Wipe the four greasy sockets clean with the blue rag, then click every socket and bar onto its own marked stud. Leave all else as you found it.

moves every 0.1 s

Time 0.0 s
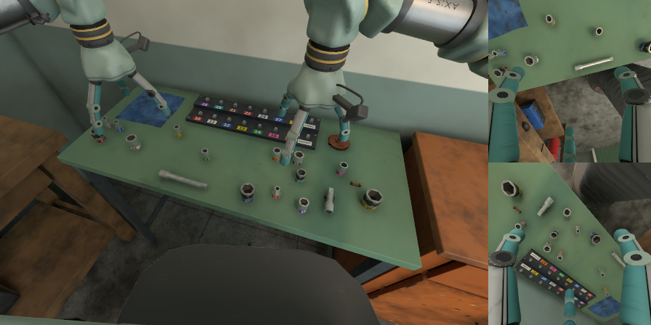C550 R531578333500600500400500507142t500418647i571541647m429541647e596531310 L435578355500600500600500494142t500582647i571459647m429459647e386531305

R501499499 L501499499
hold
hold
L501498498
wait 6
L501497498
hold
hold
hold
hold
R501497498 L501497498
R501491498e499493501 L501491498e502493502
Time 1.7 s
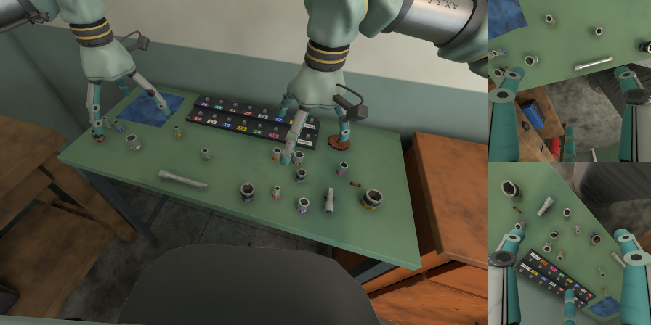C550 R531578333500600500400500507142t500418647i571541647m429541647e596531310 L435578355500600500600500494142t500582647i571459647m429459647e386531305

R501482498e499484501 L501482498e502484502
R500472499e499474501 L501472499e503474502
R500465499e499468500 L501464499e504468502
R501466498e499470500 L501466499e504470502
R501469498e499473500 L501469499e503472503
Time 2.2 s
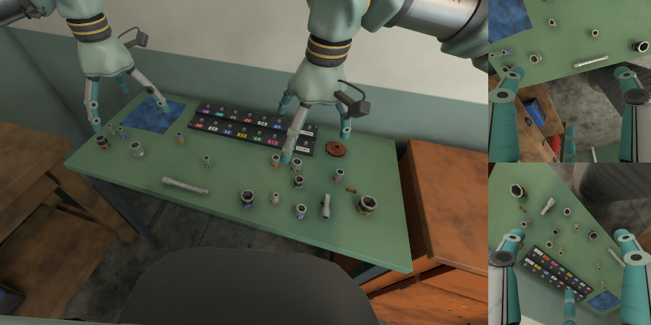C550 R531576333500600500400500507142t500418647i571541647m429541647e596531310 L435576355500600500600500494142t500582647i571459647m429459647e387531304

R501472499e499474501 L501472498e503474503
R501472499e499473501 L501472499e502473503
R501471499e499472501 L501470499e502472502
R501473498e500474501 L501473498e502474503
R501480498e500480502 L501479498e501479503
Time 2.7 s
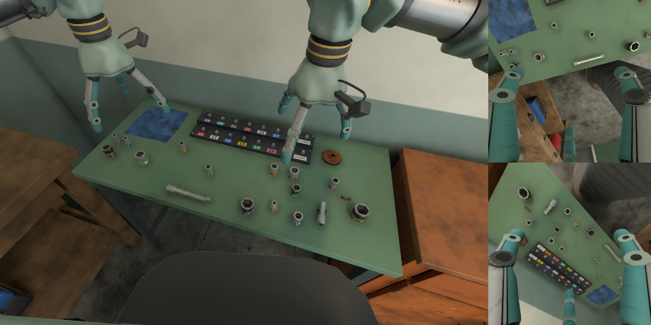C550 R531576333500600500400500507142t500418647i571541647m429541647e596531310 L435577355500600500600500494142t500582647i571459647m429459647e387531304

hold
hold
hold
hold
hold
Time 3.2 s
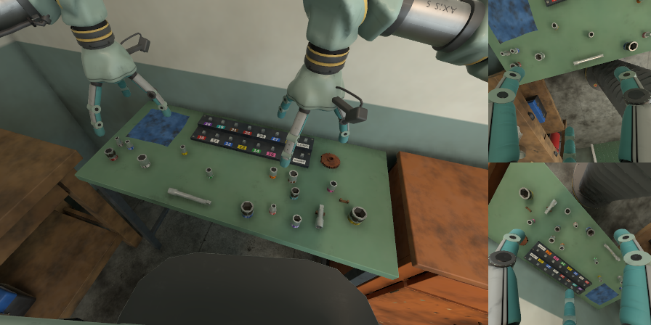C550 R531579333500600500400500507142t500418647i571541647m429541647e596532310 L435579355500600500600500494142t500582647i571459647m429459647e386532305

hold
hold
B501503499
B504509497
B507517495
B510524492
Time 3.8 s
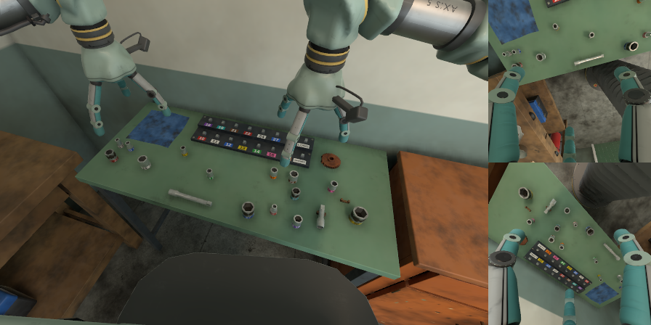C550 R530578333500600500400500507142t500418647i571541647m429541647e594532311 L434578355500600500600500494142t500582647i571459647m429459647e385532306

B513532490
B517539487
B520546485
B522552483
B524557482
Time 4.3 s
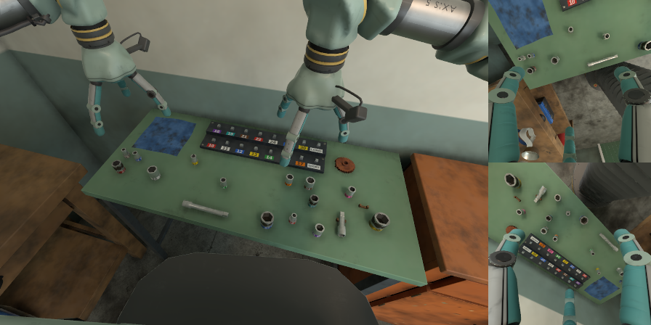C550 R530578333500600500400500507142t500418647i571541647m429541647e595532311 L435579355500600500600500494142t500582647i571459647m429459647e386532305

B526561480
B528564479
B529566478
B530568478
B530569477
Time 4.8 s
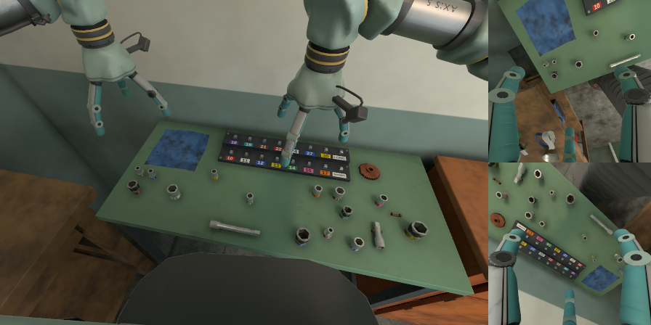C550 R531578333500600500400500507142t500418647i571541647m429541647e596532311 L435579355500600500600500494142t500582647i571459647m429459647e386532305

B530569477
B530568478
B529566479
B527563479
B525559480
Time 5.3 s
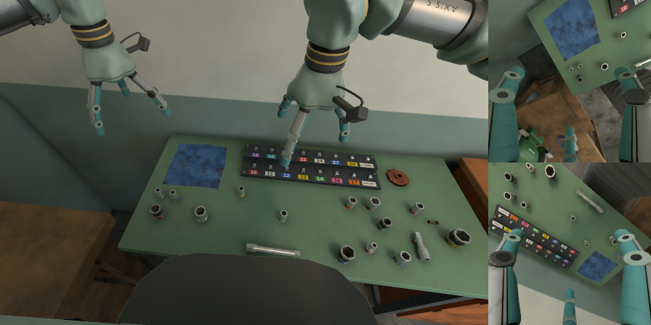C550 R531578333500600500400500507142t500418647i571541647m429541647e597532310 L435579355500600500600500494142t500582647i571459647m429459647e387532304

B524555482
B521549484
B519543486
B515536488
B513529491
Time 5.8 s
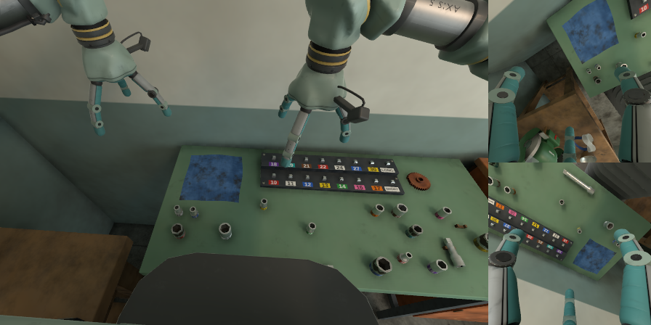C550 R531578333500600500400500507142t500418647i571541647m429541647e598532310 L435579354500600500600500494142t500582647i571459647m429459647e388532304

B509521493
B506514496
hold
hold
hold
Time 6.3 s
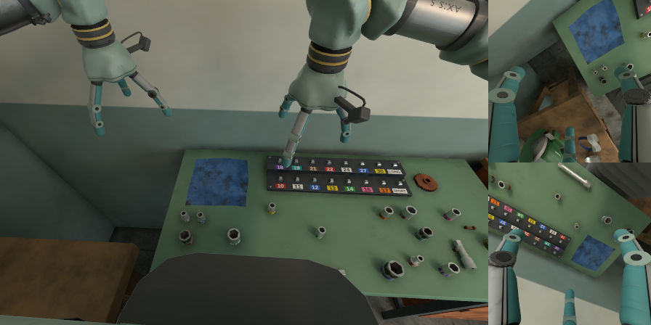C550 R531578333500600500400500507142t500418647i571541647m429541647e597532310 L436579354500600500600500494142t500582647i571459647m429459647e387532304

hold
R499499500
hold
hold
hold
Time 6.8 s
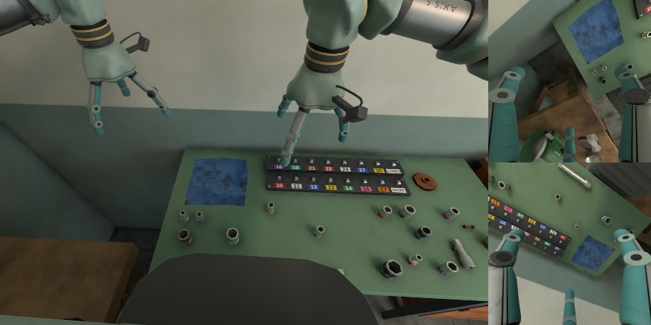C550 R531578333500600500400500507142t500418647i571541647m429541647e596532310 L435579355500600500600500494142t500582647i571459647m429459647e386532305

hold
hold
hold
hold
hold
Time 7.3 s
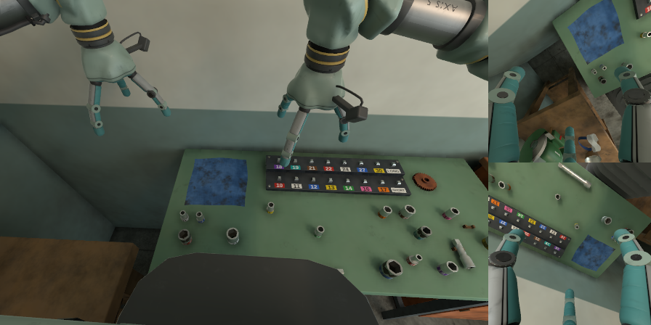C550 R531578333500600500400500507142t500418647i571541647m429541647e596532310 L435578355500600500600500494142t500582647i571459647m429459647e386532305

R506504495t500504500i497498500m503498500 L504505499500493500500t500496500i496502500m504502500
R513511490500499500500t500512500i490494500m510494500 L509512500500483500500t500488500i489506500m511506500
R526523481500498500500i490494500m510494500 L518526501500466500500t500488500m510506500
R536533473500497500500t500510500i491495500m509495500 L526537502500450500500t500490500i491506500m509506500
R545540467500496500500t500507499i491495499m509495499 L533547502500438500500t500493500i491506500m509506500
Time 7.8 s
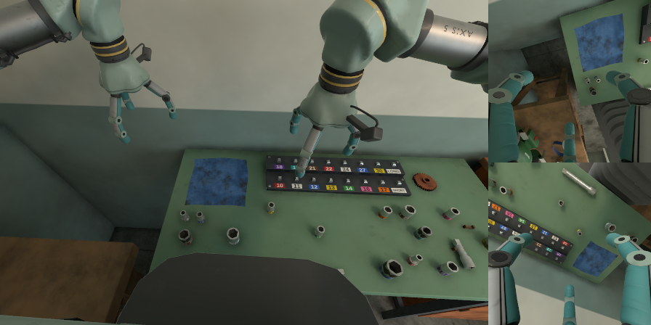C550 R538586328500600500400500505121t500431647i559534647m441534647e603536307 L440587356500600500595500531121t500569647i559466647m441466647e388537307

R549544465500496500500t500506500i491495500m509495500 L536551503500431500500t500495500i490506500m510506500
R549545464500496500500t500505500i491495500m509495500 L537554503500429500500t500495500i491505500m509505500
R549545464500496500500t500506500i490494500m510494500 L536554503500428500500t500494500i496502500m504502500e526554518
R548545463500496500500t500507500i490494500m510494500 L535555503500427500500t500493500i497502500m503501500e529555516
R548545464500496500500t500508500i490494500m510494500 L535555503500427500500t500502500i497502500m503502500e531556513
